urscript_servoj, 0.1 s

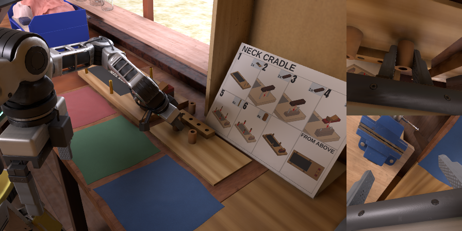R joints 140 46 -101 117 -48 98 -109, 302 -159 1156, 0 0 -100, 0 100 0, 110. L joints 75 63 -83 116 -134 91 -84, 475 340 919, 42 39 -82, -68 73 0, 25. Torso joints 393. Base. Camera 520 -501 1517, -6 83 -56, 100 8 1
servoj([2.4418, 0.7997, -1.7567, 2.0447, -0.8335, 1.7021, -1.9048]) # right
rq_move(0) # right
servoj([1.3005, 1.0926, -1.4447, 2.0233, -2.3368, 1.5912, -1.4606]) # left
rq_move(197) # left
set_torso([0.393])
set_base([0.000, 0.000, 0.0000])

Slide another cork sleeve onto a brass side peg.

servoj([1.3059, 1.0931, -1.4409, 2.0253, -2.3311, 1.5975, -1.4639]) # left
rq_move(254) # left
set_base([0.000, 0.000, 0.0001])
